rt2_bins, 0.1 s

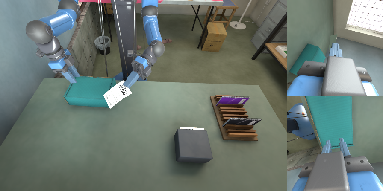R 569 -54 972, -2 17 -99, 99 12 0, 30. L 589 212 1005, 88 -41 -25, 23 -11 97, 0. Base. Camera 968 351 1455, -60 -11 -80, -19 98 1

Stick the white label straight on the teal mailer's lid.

0 128 128 128 128 128 128 173 123 105 126 127 121 107 255 128 128 128
